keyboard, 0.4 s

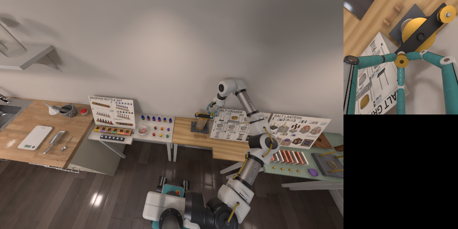R 324 760 524, 0 100 0, -8 0 100, 21, tips 0 -15 198, 15 9 199, -15 9 199. Base. Camera 1875, 0 82 57, 100 0 0

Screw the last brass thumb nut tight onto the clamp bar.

> f8 x15
